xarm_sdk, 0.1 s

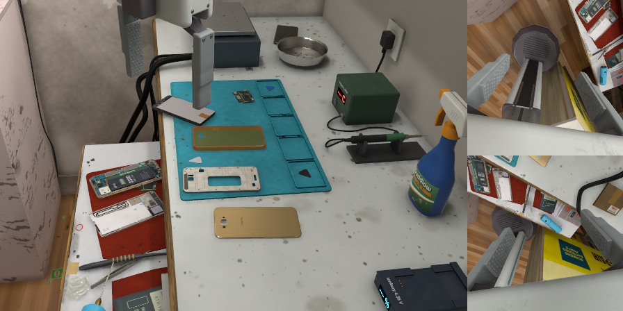R 327 -496 398, 2 0 -100, -5 -100 0, 104. L 307 -32 447, 0 0 -100, 0 -100 0, 104. Camera -53 -856 676, 66 45 -60, 59 -81 5
right.set_servo_cartesian([326.8, -496.4, 398.2, -179.9, -0.9, -3.1])
right.set_gripper_position(850)
left.set_servo_cartesian([307.2, -31.8, 447.3, -179.9, 0.2, 0.0])
left.set_gripper_position(850)

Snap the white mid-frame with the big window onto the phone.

right.set_servo_cartesian([334.9, -511.2, 366.0, -179.6, -4.0, -11.1])
left.set_servo_cartesian([307.1, -31.6, 447.5, -179.9, 0.1, 0.0])
